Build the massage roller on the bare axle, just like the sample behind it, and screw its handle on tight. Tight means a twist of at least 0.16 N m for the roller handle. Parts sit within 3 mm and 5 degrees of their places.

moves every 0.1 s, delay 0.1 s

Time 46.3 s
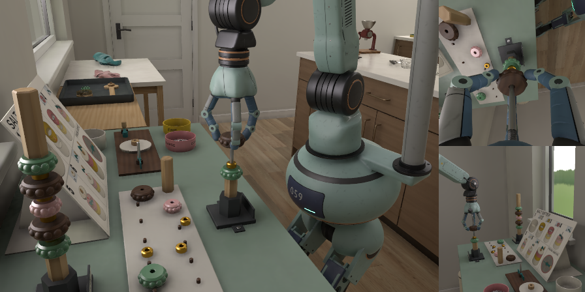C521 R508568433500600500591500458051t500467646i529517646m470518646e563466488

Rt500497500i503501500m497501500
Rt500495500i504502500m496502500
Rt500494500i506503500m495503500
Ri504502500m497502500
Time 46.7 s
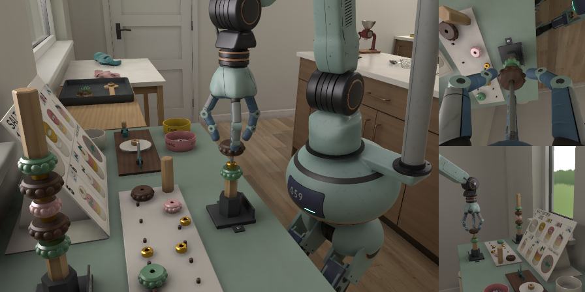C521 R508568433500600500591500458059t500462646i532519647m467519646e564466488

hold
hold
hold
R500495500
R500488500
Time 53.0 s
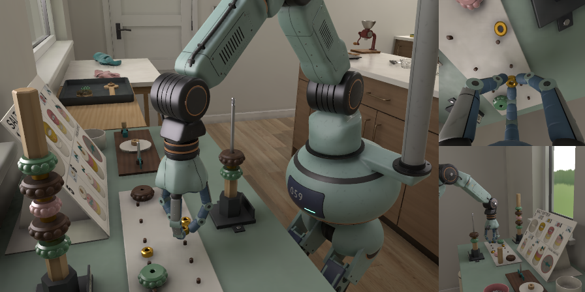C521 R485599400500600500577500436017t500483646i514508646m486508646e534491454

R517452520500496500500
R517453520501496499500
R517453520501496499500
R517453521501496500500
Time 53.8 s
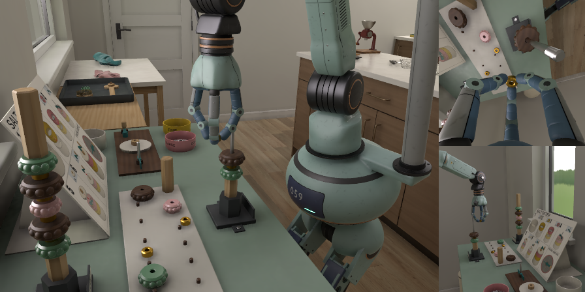C521 R500558417500600499584500446017t500483646i514508646m486508646e555470478

R514460522500495500500
R512467523500494500500
R510474521501494500500
R507481518501495499500
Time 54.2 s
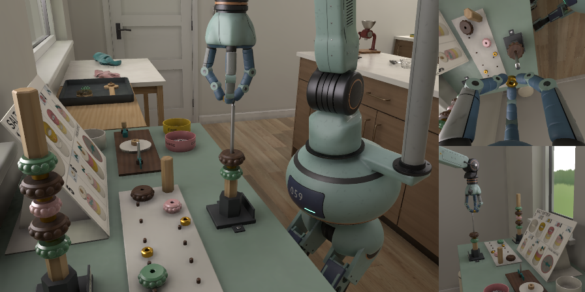C521 R506541427499600499588500453017t500483646i514508646m486508646e565466489

R505493513501496499500
R503503508
R501507504500499500500
R500507501
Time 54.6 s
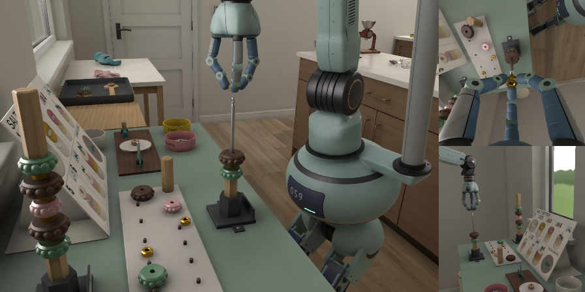C521 R508539432500600500590500457017t500483646i514508646m486508646e569465493

R500505500
hold
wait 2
R500501500
R500503500
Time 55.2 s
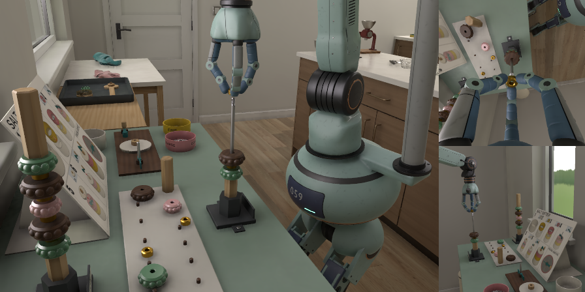C521 R508541432500600500591500458017t500483646i514508646m486508646e569465493

R500504500
R500505500
R500505500
R500504500
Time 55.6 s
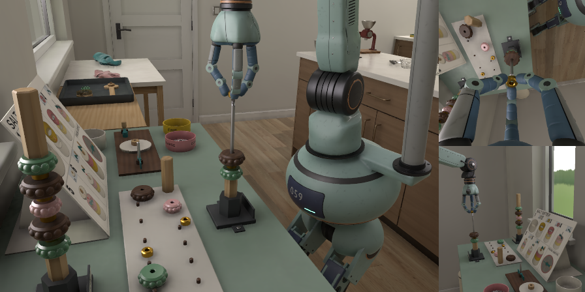C521 R508543432500600500591500458017t500483646i514508646m486508646e569465493

R500504500
R500505500
R500504500t500508496i491493496
hold
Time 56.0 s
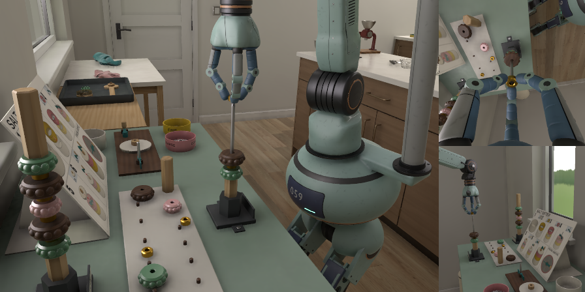C521 R508545432500600500591500458017t500483646i514508646m486508646e569465493

hold
hold
R500503500
R500508500
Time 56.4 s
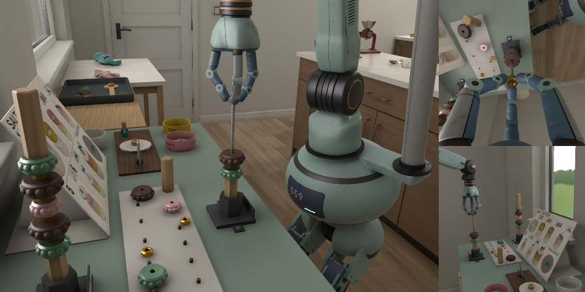C521 R508545432500600500591500458017t500483646i515508647m487508646e569465493

R500515500
R500521500
R500526500
R500529500
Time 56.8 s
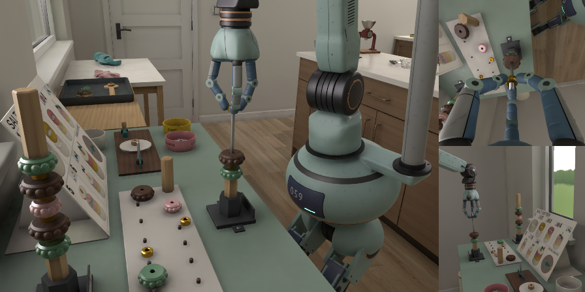C521 R508551432500600500591500458017t500483646i515508647m487508646e568465492

R500527500i490494494m509494495
R500523500
R500519500
R500514500
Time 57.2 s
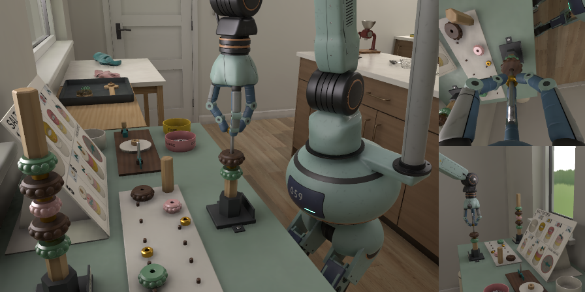C521 R508563432500600500591500458016t500483646i514508646m486507646e565466489

R500510500
R500505500t500506497i493496497m507496497
R500502500t500502499i498498499m503499499
Rt500499500i501500500m499501500
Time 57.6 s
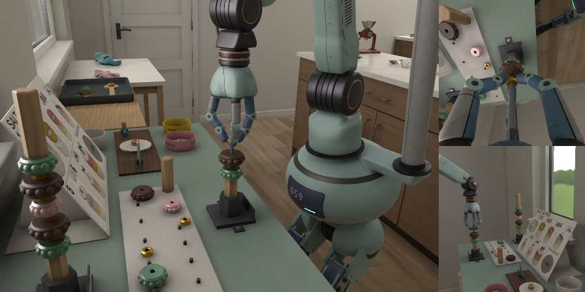C521 R508567432500600500591500458017t500483646i514508646m486507646e563466488

Rt500497500i503501500m497502500
Rt500496500i504502500m496502500
hold
Rt500498500m497502500
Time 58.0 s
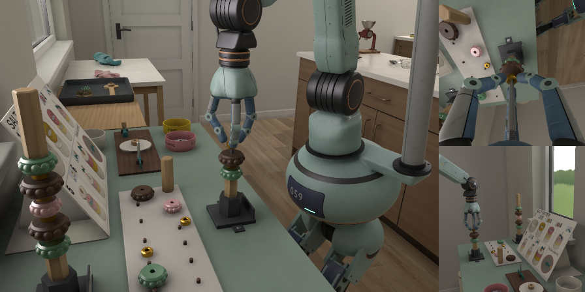C521 R508568432500600500591500458023t500480646i517509646m483509646e563466488

Rt500499500i501501500
Rt500499500i501501500
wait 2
R500495500
R500488500
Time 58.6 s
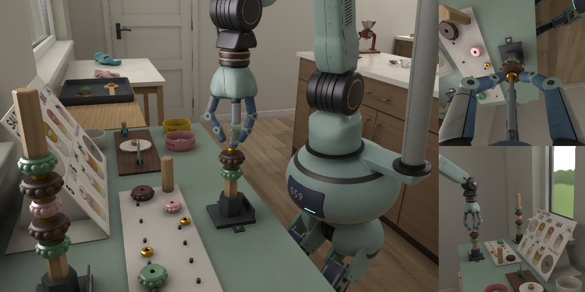C521 R508568432500600500591500458029t500478646i520511646m480511647e563466488

R500478500
R500468500t500493500i505503500m494504500
R500461501t500487500i511507500m489507500
R500459501
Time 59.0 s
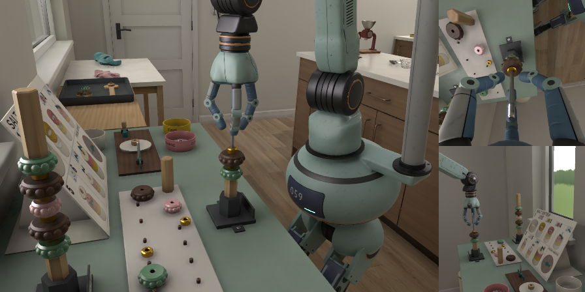C521 R508558432500600500591500458031t500476646i521512646m479512647e566466490

R498462501
R496470502
R491480504
R486490506
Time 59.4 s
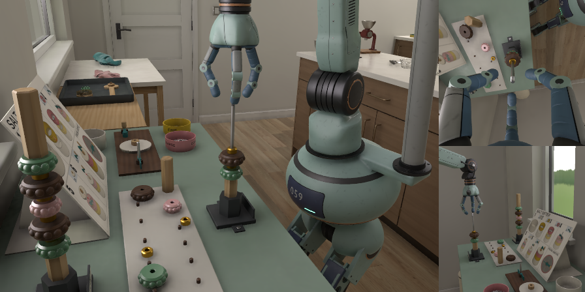C521 R507542433500600500591500458054t500465646i530518646m470518647e569465493

R480503508
R477516508500500499500
R475529505
R475539501
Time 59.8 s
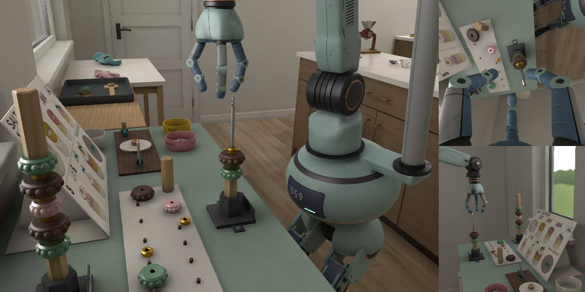C521 R500543436501600500591499458055t500465646i531518646m469518647e566466490

R476545499
R477547498500499501500
R477548498
R478548497500500501500
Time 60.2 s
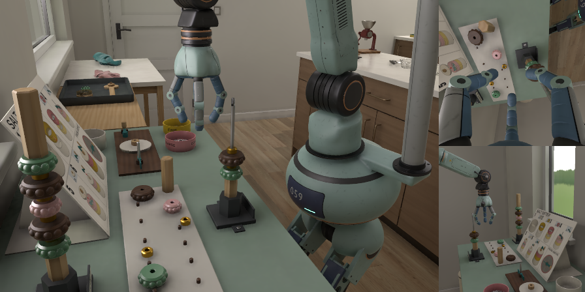C521 R489561436501600500591499458055t500465646i531518646m469518647e556469483

R479547497
R479545497500501501500
R482542497
R486536498
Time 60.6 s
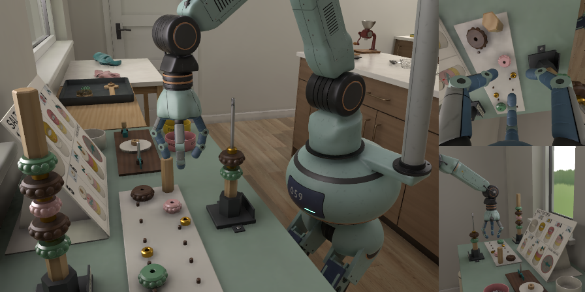C521 R480582435501600500591499458055t500465646i531518646m469518647e543476476

R491530499500500501500
R495523499
R498515500500500501500
R500510500
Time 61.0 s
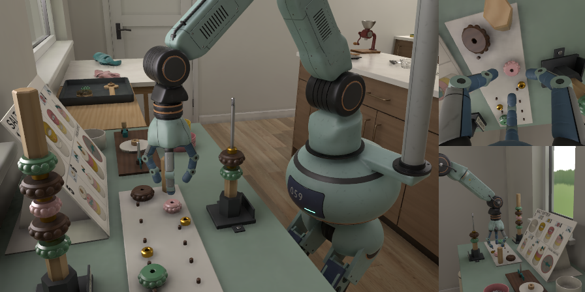C521 R475595434501600500591499458055t500465646i531518646m469518647e535481471

R500505500
hold
hold
R500502500
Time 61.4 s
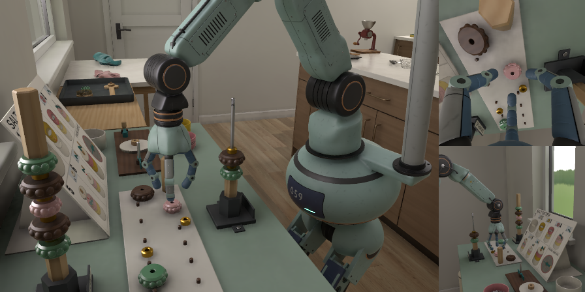C521 R475598434500600500591500458055t500465646i531518646m469518647e534482470

R500505500
R501510501
R501514501
R500515501
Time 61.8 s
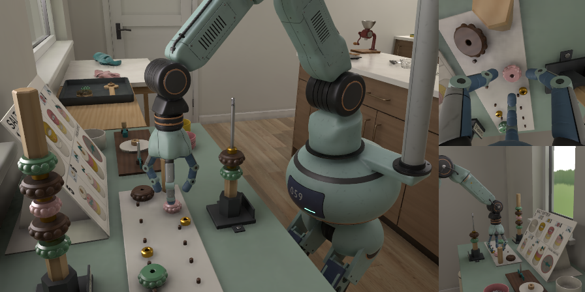C521 R475601434500600500591500458055t500465646i531518646m469518647e533483470

R500515501
R500514500
R500511500
R500508500
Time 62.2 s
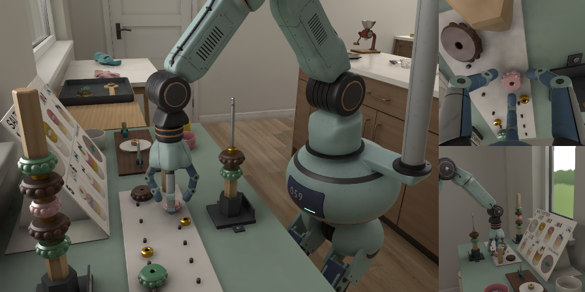C521 R475607435500600500591500458055t500465646i531518646m469518647e530485468

R501505500
hold
R500500500
Rt500504500i496497500m504497500
hold
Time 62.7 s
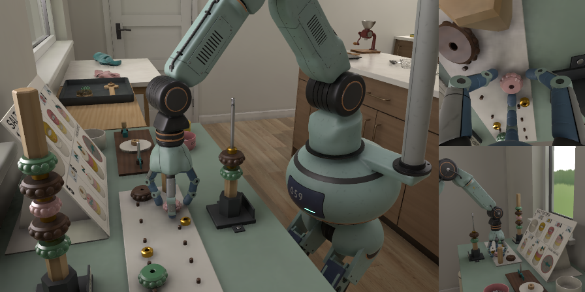C521 R476609435500600500591500458055t500465646i531518646m469518647e529486468

Rt500504500m504498500
Rt500504500i496498500m504498500
Rt500504500i496498500m504498500
Rt500504500i496498500m504498500
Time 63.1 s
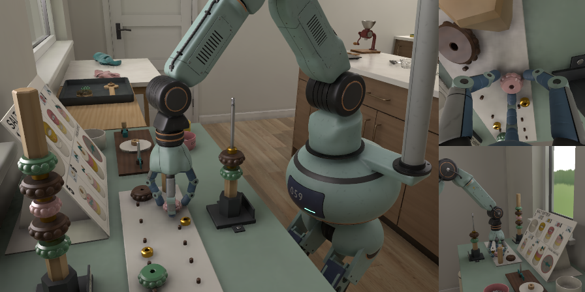C521 R476609435500600500591500458045t500469646i527515646m474515647e529486468

Rt500504500i496498500m505497500
Rt500501500i498499499m502499499
Rt500503499i494497498m506496498
Rt500507497i490494496m510494495
Rt500508497i489494496m512493495
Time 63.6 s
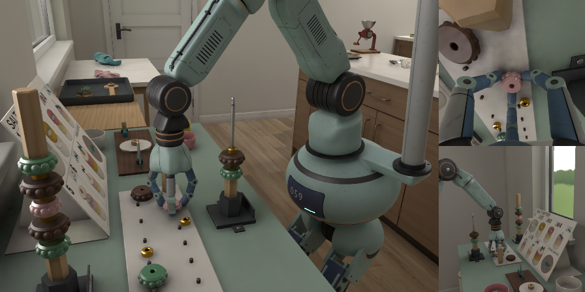C521 R476609435500600500591500458039t500472647i524514646m476514647e529486468

hold
Rm511494496
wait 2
R500495500t500510496i487492494m514493494
R500488500t500511496i486492494m514492494
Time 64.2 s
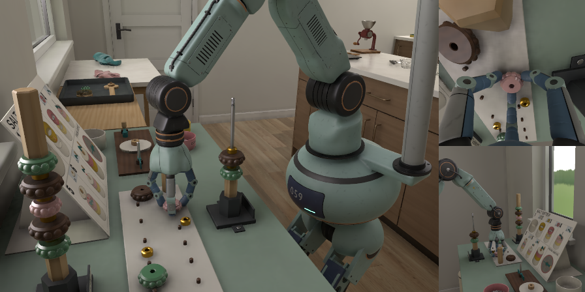C521 R476609435500600500591500458038t500473646i523513646m477513646e529486468

R502478500
R506468500m514492494
R511459499
R515453499
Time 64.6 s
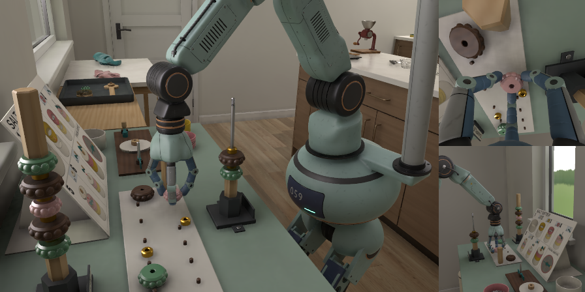C521 R477600435500600500591500458037t500473646i523513646m477513646e534482470

R518452499
R519451498
R518451498
R518452499
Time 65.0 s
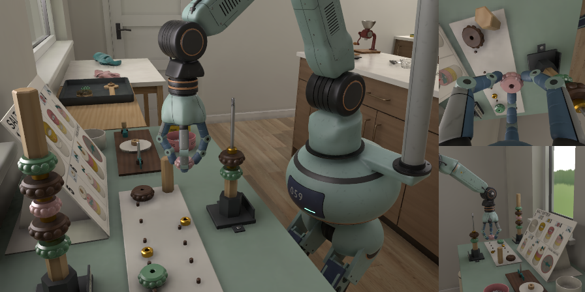C521 R484579434499600500591500458037t500473646i523513646m477513646e547473477

R519452499
R520452499
R521452498
R521456498
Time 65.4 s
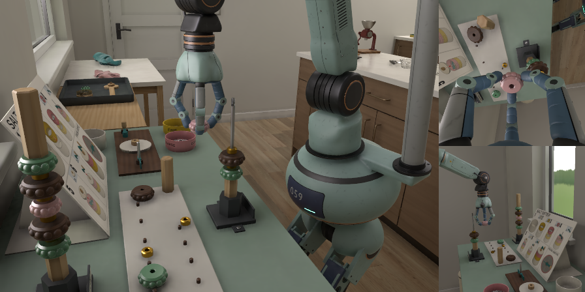C521 R492558433499600500591501458037t500473646i523513646m477513646e558468484

R522462498
R523468499
R521477499
R518485499
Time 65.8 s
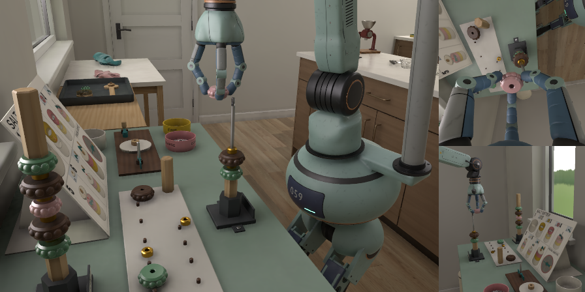C521 R502541433499600500591501458037t500473646i523513646m477513646e566466490

R513496499
R508505499
R503508500
R501508500
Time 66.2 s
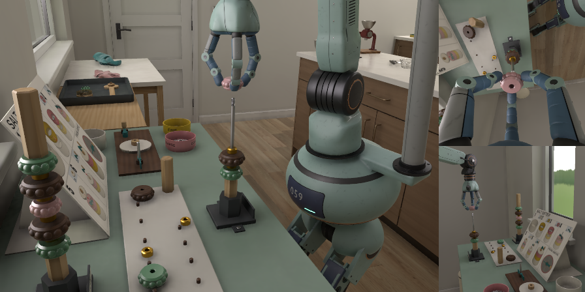C521 R508538432500600500591500458037t500473646i523513646m477513646e569465493

hold
R500501500
hold
hold
R500500500
